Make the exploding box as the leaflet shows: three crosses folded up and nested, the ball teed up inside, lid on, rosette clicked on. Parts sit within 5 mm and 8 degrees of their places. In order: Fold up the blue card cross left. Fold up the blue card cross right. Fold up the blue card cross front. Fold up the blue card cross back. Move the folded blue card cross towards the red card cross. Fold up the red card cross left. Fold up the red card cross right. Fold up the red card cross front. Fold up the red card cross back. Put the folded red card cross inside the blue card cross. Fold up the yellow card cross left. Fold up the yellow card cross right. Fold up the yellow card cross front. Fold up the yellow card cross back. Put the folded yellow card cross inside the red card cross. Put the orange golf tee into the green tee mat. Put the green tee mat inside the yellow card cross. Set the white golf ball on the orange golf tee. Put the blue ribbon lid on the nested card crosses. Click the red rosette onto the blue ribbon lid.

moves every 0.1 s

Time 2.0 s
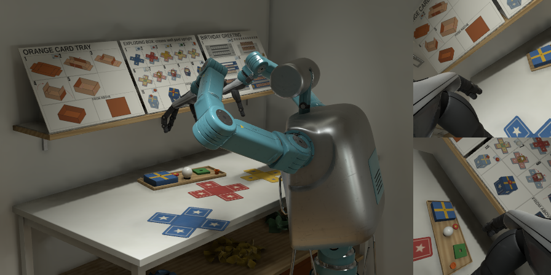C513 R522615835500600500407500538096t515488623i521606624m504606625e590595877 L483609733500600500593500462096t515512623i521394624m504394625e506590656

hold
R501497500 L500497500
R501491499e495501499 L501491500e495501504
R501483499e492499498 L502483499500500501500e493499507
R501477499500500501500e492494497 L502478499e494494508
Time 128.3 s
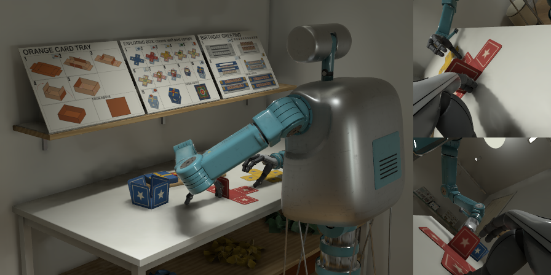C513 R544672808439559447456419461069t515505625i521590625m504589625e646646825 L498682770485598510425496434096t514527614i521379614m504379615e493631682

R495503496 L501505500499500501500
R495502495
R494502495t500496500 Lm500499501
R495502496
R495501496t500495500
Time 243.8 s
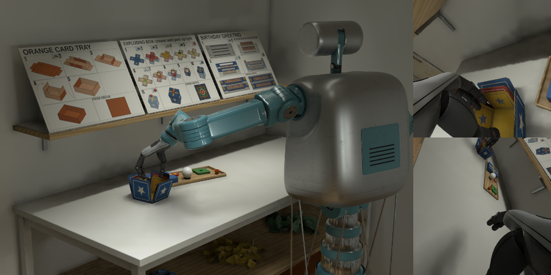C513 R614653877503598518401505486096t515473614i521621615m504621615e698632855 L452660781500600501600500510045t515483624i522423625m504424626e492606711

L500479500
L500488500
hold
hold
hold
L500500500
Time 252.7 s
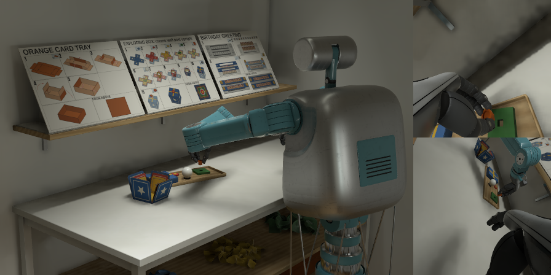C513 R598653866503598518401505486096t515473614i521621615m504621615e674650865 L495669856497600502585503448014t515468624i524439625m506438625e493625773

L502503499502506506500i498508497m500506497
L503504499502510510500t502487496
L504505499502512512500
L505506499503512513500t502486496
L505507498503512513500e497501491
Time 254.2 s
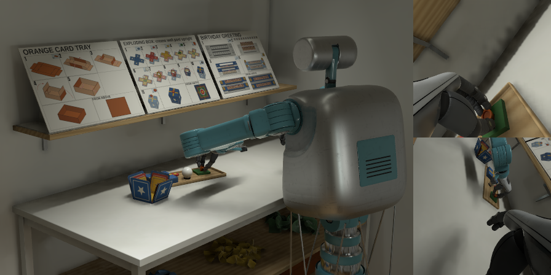C513 R598653866503598518401505486096t515473614i521621615m504621615e674650865 L498675854467593517557534425013t515468624i524440625m506439624e491628764

L504500501
L505500503
L504500503499500499500
L501500502498500494500
L498500501496500488500
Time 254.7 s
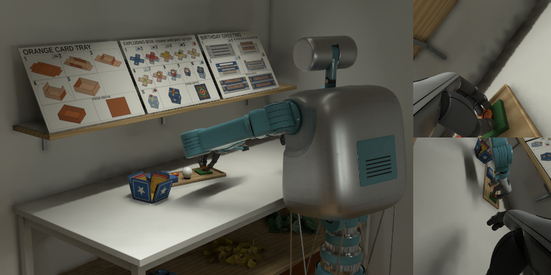C513 R598653866503598518401505486096t515473614i521621615m504621615e674650865 L500675855471594515558530424013t515468624i524440625m506439624e491629765

L497500501495500486500
L497499501496500486500
L497499501496500488500
L498500501496500489500
L498501501497500491500
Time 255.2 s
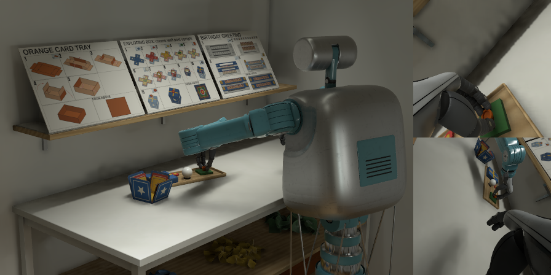C513 R598653866503598518401505486096t515473614i521621615m504621615e674650865 L500676855494600507563509423013t515468624i524440625m506439624e490626764

L499502500498500493500e498495500
L499501500499500496500
hold
hold
hold
L500501500t501493498i499504499m500502499
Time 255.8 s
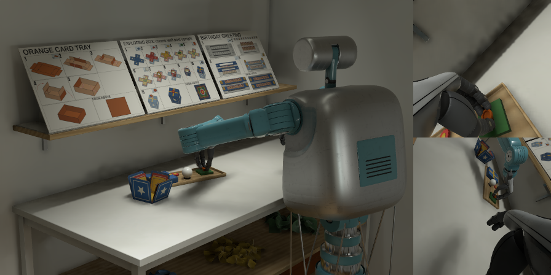C513 R598653866503598518401505486096t515473614i521621615m504621615e673650865 L500676855501600505563504423014t515468624i524440625m506439624e489624764

L500502500t500499500i500501500m500501500
Lt500501500i500499500m500499500
Lt500501500i500498500m500498500
Lt500502500i500498500m500498500
Lt500502500i500497500m500497500
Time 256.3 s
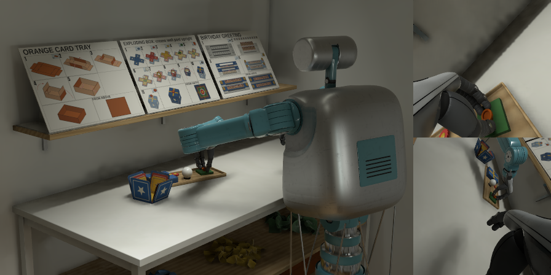C513 R598653866503598518401505486096t515473614i521621615m504621615e673650865 L500676855500600505563504423019t514471624i524437625m506436625e489624764

Lt500504500i500496500m500496500
Lm500497500
Lt501502500i500497500
Lt501502500i500498500m500498501
L500497500t501507500i500493500m500493501
L500494500500501500500t500512500i500488500m500487500
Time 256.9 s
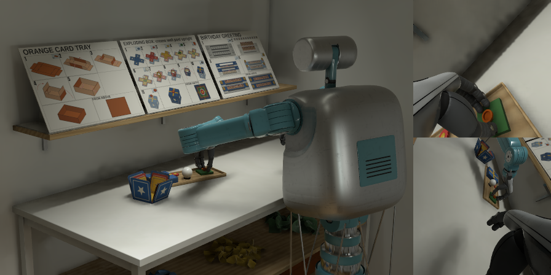C513 R598653866503598518401505486096t515473614i521621615m504621615e673650865 L500676855500600505563504423030t515476624i524431625m506431625e489624764

L500494500499506501500t500516500i500484500m500484500
L500498500498513501500t500513500i500487500m500487500
L499500500498516501500
L499500500499515501500
L500500501499509501500
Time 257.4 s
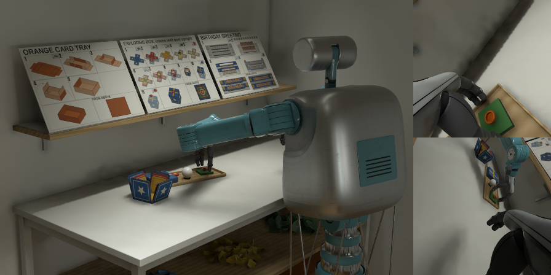C513 R598653866503598518401505486096t515473614i521621615m504621615e673650865 L499675855499600503545503411063t515492625i524414626m506414625e488622762

hold
L500500500
hold
hold
hold
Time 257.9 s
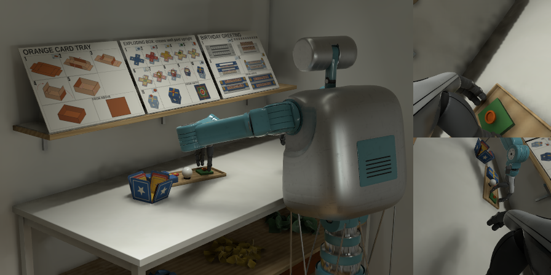C513 R598653866503598518401505486096t515473614i521621615m504621615e673650865 L499675855499600502543502410064t515492625i524414626m506414625e488622762

L500506500500502500500
L500511500
L500511500500502499500
L500508500
L500504500500500500500
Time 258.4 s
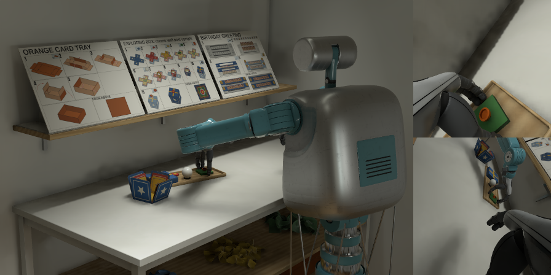C513 R598653866503598518401505486096t515473614i521621615m504621615e673650865 L499679855500600502541502409063t515492625i524414626m506414625e488624762

L500502499
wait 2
Lt500497500i500502500m500503500
Lt500494500i500508500m500505500
Li500510500
Li500505500m500505500
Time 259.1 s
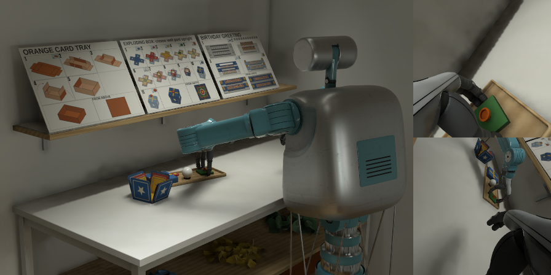C513 R598653866503598518401505486096t515473614i521621615m504621615e673650865 L500679855500600502541502409056t515490625i524420626m506418625e488624762

Lt500495500m500505500
Lt500497500i500501500m500501500
Lt500493499i500504499m500501499
Lt500491499m500501499
L500500501i499505499m500503499
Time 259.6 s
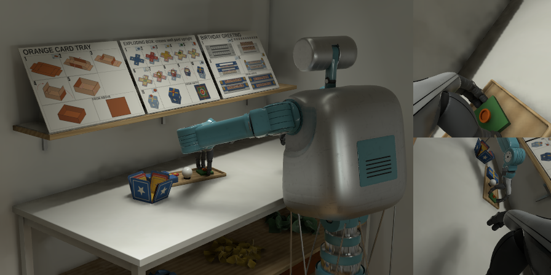C513 R598653866503598518401505486096t515473614i521621615m504621615e673650865 L499679855500600502541501409053t515489624i524422625m506421625e488624762

L500491501500499500500t501491500i499505500m500504500
L500479500500497500500
L500465500500495500500i500506500e496483502
L499456499500494500500e495479503
L494455491500493500500e494479496
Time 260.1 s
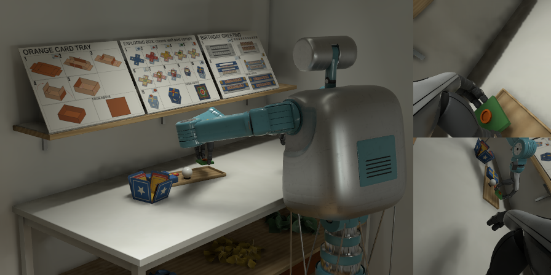C513 R598653866503598518401505486096t515473614i521621615m504621615e673650865 L499668855500600502546502411052t515489624i524422626m506421625e487618762

L488461480500491500500
L480476467500491500500
L474492458500492500500
L471500455499493500500
L471501454499493500500
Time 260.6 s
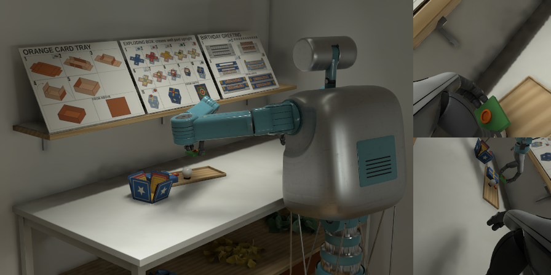C513 R598653866503598518401505486096t515473614i521621615m504621615e673650865 L488655837499600502560502420052t515489624i524422626m506421625e483612745

L471500454500493500500
L472501454500493500500
L472501454499492500500
L471501454499492500500
L471500454500493500500
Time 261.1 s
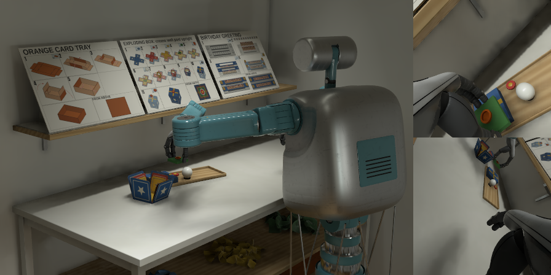C513 R598653866503598518401505486096t515473614i521621615m504621615e673650865 L474655815499600502569502428052t515489624i524422626m506421625e486607720

L471500454500493500500
L472500455499492500500
L473501456499492500500
L475500460500494500500
L478500465500495500500
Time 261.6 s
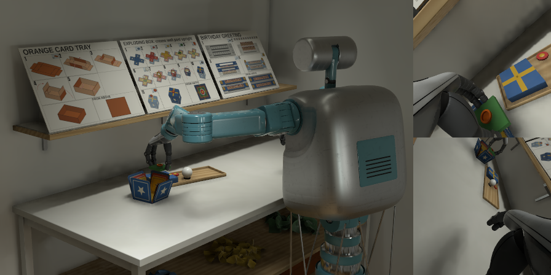C513 R598653866503598518401505486096t515473614i521621615m504621615e673650865 L457655788499600501579502439052t515489624i524422626m506421625e494600702

L483500473500495500500
L487501480500496500500e508498488
L493501488
hold
L500500500
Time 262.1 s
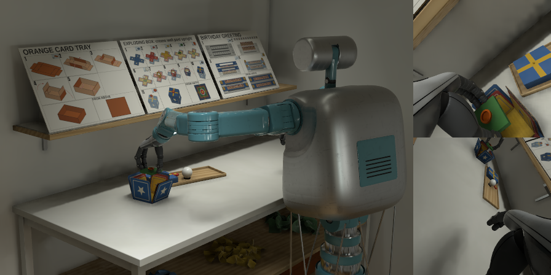C513 R598653866503598518401505486096t515473614i521621615m504621615e673650865 L451655779499600501582502443052t515489624i524422626m506421625e498598697

hold
hold
L499510501499499499500
L498521502498497499500
L498530503
L499534501499499500500
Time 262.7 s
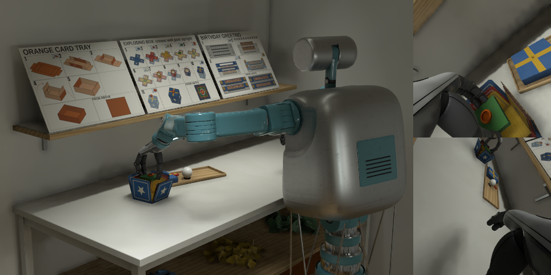C513 R598653866503598518401505486096t515473614i521621615m504621615e673650865 L450663780500600499584500445052t515489625i524422626m506421625e496600699

L500532500
L500528500
L500521500
L500514500
L500508499
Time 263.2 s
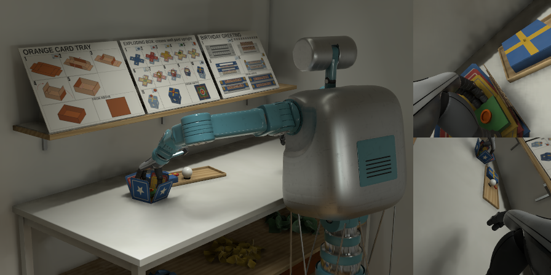C513 R598653866503598518401505486096t515473614i521621615m504621615e673650865 L450676780500600499584500445052t515489625i524422626m506421625e494602702

hold
hold
hold
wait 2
Lt500492499i499505499m500503499
Lt500496500i500502500m500501500
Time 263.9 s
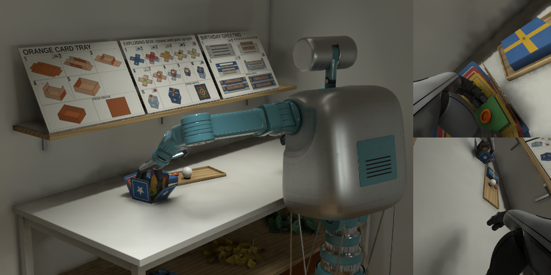C513 R598653866503598518401505486096t515473614i521621615m504621615e673650865 L450677780500600499584500445052t515489624i524422626m506421625e494602702

Lt500501500i500499500m500499500
hold
Lt500502500i500498500m500498500
Lt500502500
hold
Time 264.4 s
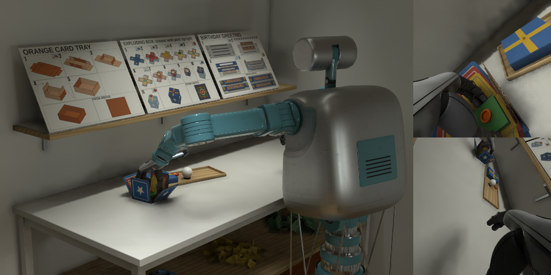C513 R598653866503598518401505486096t515473614i521621615m504621615e673650865 L450677780500600499584500445055t516490624i524420626m506420625e494602702

Lm500499500
Lt500503500
Lm500499500
Lt500503500
Lt500503500
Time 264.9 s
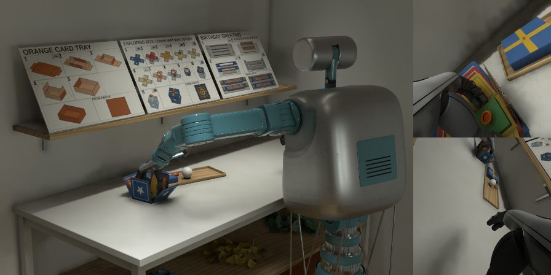C513 R598653866503598518401505486096t515473614i521621615m504621615e673650865 L450677780500600499584500445056t516490624i524420626m506419625e494602702

Lt500503500m500498500
hold
L500497500t500503500
L500492501
L500484501t500503500
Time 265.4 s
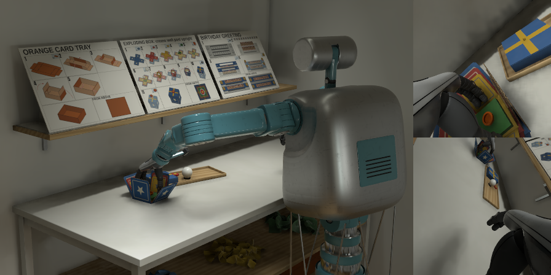C513 R598653866503598518401505486096t515473614i521621615m504621615e673650865 L450676780500600499584500445059t515493625i524420626m506418625e494602702

L500478500t500499500i500498500
L500472500t500496500i499500500m500502500
L500468500t500489499i499504499m500505499
L501470502t500497500i500499500m500500499
L504475507m500498500
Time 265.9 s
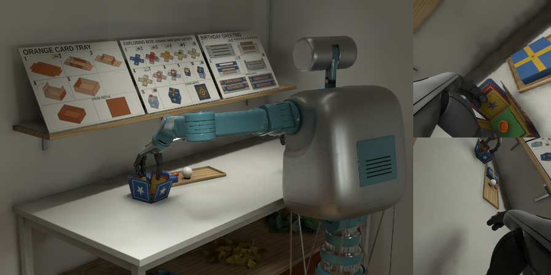C513 R598653866503598518401505486096t515473614i521621615m504621615e673650865 L451661780499600499584500445050t516486624i523421625m506421625e496599699

L511483521
L518490535501499500500
L523496543
L524499546
L525500547500500501500
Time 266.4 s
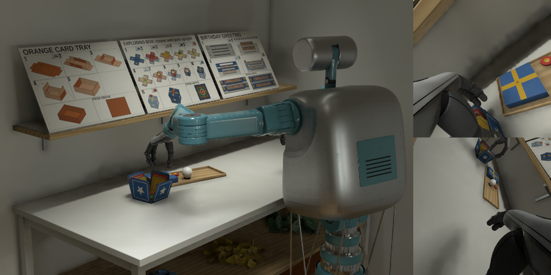C513 R598653866503598518401505486096t515473614i521621615m504621615e673650865 L460656798500600500584500446056t515489624i524418626m506418625e489604712

L525500547e485513542
L525500547501500501500e487508546
L525500546e490508547
L524501546
L524502544501499500500
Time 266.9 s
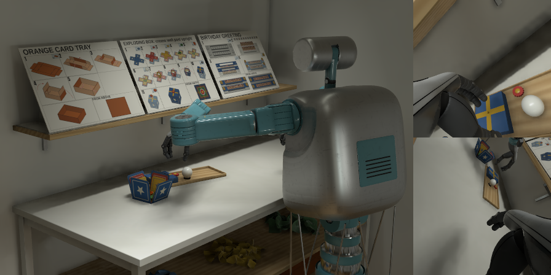C513 R598653866503598518401505486096t515473614i521621615m504621615e673650865 L474656823498600500584502446056t515489624i524418626m506418625e483610737

L520509536501499501500
L514517526
L507521514
L503519505
L501512501
